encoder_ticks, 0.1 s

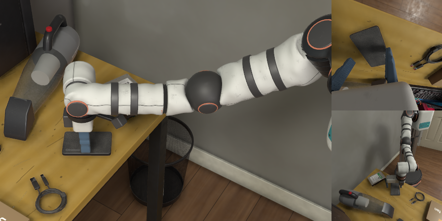R joints 48 22 42 15 -92 2, 501 -406 37, 0 0 -100, 32 95 0, 96. Torso joints 731. Camera 661 453 992, -28 -66 -69, -94 35 4
2592,2304,2520,2215,1006,2069,96,731

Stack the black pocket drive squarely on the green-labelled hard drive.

2599,2300,2473,2214,1048,2060,96,731
